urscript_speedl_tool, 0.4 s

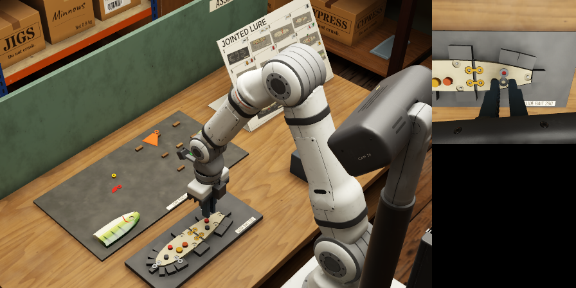R -16 1235 1155, 0 100 0, 62 0 79, 12. Base. Camera 1312, 0 66 75, 100 0 0

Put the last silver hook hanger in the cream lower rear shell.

speedl(in_tool([-0.070, 0.011, 0.046, 0.00, 0.02, -0.07]), a=5)
rq_move(232)
set_base([0.000, 0.000, 0.000])
